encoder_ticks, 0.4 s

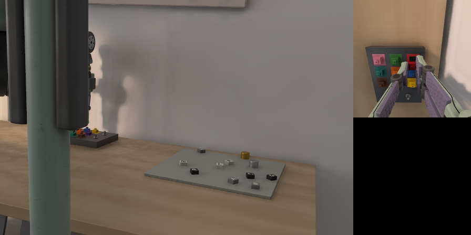R joints -47 100 108 46 70 84 -84, 849 293 781, 0 0 -100, 100 -4 0, 14. Torso joints 581. Base. Camera -241 -390 1027, 94 30 -18, 32 -95 6
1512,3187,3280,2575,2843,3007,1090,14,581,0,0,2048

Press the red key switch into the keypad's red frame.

1520,3176,3283,2554,2846,3004,1101,0,581,0,0,2048
